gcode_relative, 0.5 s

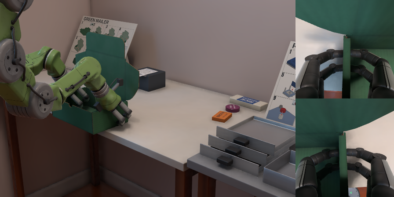R 546 -65 795, 54 -4 -84, -3 -100 3, 6, tips 18 -14 128, 18 8 128, -18 8 128, -18 -14 128. L 550 189 796, 54 5 -84, 0 -100 -7, 5, tips 20 15 129, 18 -6 128, -18 -5 128, -18 16 126. Base. Camera -405 -1137 1373, 67 66 -33, 70 -71 -1

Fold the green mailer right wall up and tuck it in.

T1 G91 G1 X22.7 Y-17.2 Z10.0 A0.0 B0.0 C0.0 S0.0
T1 M100 (thumb) 0.0 12.6 -8.4
T1 M100 (index) 0.0 -16.7 -14.5
T1 M100 (middle) 0.0 -16.7 -14.5
T1 M100 (ring) 0.0 16.7 -12.9
T2 G91 G1 X23.1 Y-18.7 Z8.7 A0.0 B0.0 C0.0 S0.0
M100 (base) 0.0 0.1 0.0
